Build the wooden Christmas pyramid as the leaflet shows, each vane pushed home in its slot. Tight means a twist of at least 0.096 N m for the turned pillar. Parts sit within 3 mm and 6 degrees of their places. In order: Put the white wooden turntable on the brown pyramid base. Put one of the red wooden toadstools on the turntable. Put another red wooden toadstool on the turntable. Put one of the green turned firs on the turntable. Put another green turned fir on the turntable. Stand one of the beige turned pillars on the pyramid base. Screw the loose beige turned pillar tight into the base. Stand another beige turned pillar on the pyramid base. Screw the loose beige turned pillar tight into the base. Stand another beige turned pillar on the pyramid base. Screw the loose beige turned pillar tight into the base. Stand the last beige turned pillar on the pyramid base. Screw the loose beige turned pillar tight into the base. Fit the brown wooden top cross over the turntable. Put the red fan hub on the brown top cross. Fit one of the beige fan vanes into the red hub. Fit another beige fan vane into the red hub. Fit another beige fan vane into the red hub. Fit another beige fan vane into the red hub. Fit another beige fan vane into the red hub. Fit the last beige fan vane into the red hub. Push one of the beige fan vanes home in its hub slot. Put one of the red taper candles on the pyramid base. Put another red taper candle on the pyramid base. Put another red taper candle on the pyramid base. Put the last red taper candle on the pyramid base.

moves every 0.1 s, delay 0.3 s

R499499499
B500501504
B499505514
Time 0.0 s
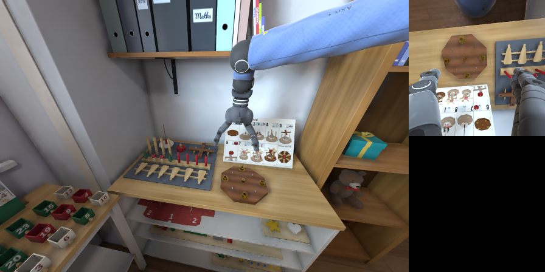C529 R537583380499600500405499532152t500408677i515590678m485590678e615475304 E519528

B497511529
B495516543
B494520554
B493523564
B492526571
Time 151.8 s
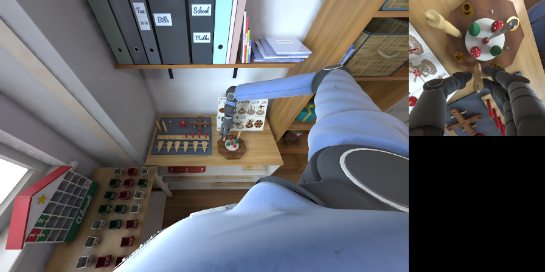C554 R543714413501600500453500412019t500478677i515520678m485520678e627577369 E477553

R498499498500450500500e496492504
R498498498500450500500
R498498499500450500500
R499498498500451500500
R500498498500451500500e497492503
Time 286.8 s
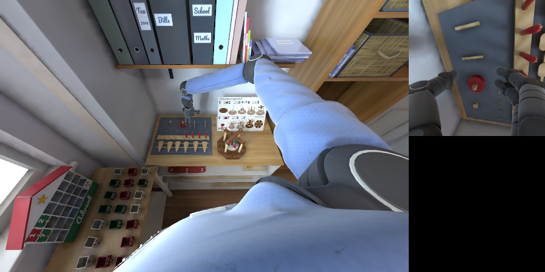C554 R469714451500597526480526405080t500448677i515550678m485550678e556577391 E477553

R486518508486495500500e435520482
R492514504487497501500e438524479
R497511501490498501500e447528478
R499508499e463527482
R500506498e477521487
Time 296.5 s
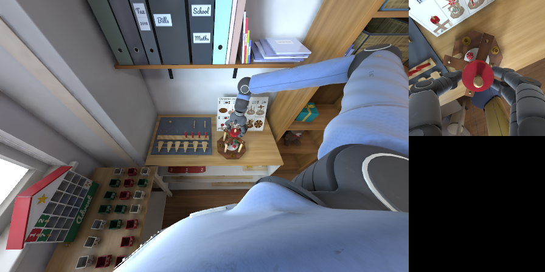C554 R556692399502600500585499448057t500460676i515539678m485540678e642557361 E477553

R500499498
hold
hold
Rt500516497m500486497
Rt500511499i500491499m500490499
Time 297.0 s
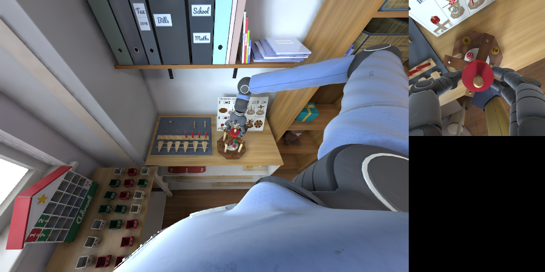C554 R556692399502600500585499448057t500460676i515539678m485540678e642557361 E477553

Rt500493506i500507504m500506504
Rt500469506i500529505m500526505
Rt500453500i500547500m500545501
Rt500459496i500541497
Rm500523496
Rt500491497i500510497m500513496
Rt500496498
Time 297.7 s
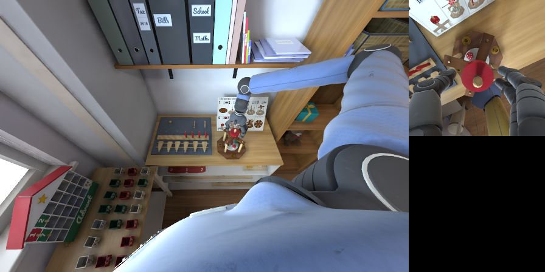C554 R556692399502600500585499448109t500433683i515565683m485563683e642557361 E477553

hold
hold
hold
hold
hold
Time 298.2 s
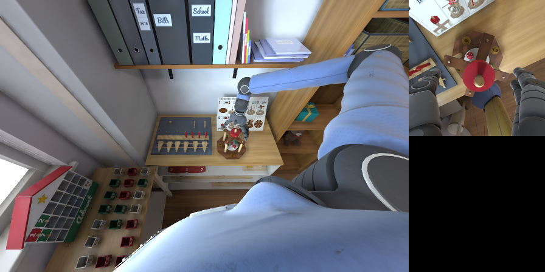C554 R556692399502600500585499448152t500409677i515590678m485590678e642557361 E477553

R499493498t500502500i500498500m500498500
R499487498t500511500i500490500m500490500
R498485499t500513500i500488500m500488500
R498485499t500511500i500489500m500489500
R499485499t500508500i500489500m500489500
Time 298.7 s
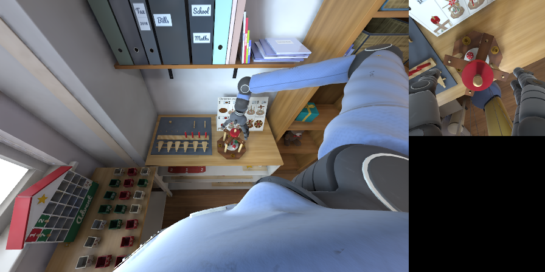C554 R556691399502600500585499448152t500409677i515589678m485589678e642557361 E477553

R498485499t500507500i500489500m500489500
R495487497500499500500t500506500i500489500m500489500
R492489494500497500500t500506500i500489500m500489500
R486492491500495500500t500507500i500489500m500489500
R480495489501493500500t500507500i500489500m500488500
